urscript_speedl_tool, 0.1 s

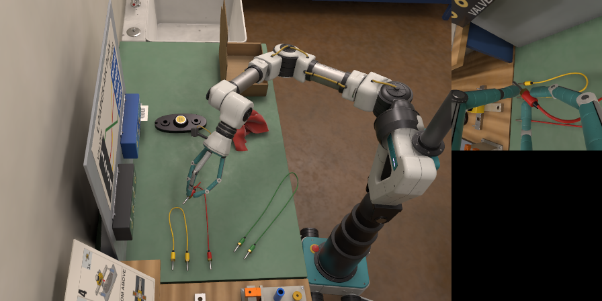R -19 1139 663, -43 67 -61, 38 74 55, 16, tips 0 -18 199, 11 6 199, -11 6 199. Camera 1314, 6 81 59, 100 -7 0

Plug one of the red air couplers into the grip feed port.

speedl(in_tool([0.147, -0.004, -0.146, -0.02, 0.57, 0.47]), a=5)
rq_move(254)
set_thumb([0.000, 0.000, 0.000])
set_index([0.000, 0.000, 0.000])
set_middle([0.000, 0.000, 0.000])
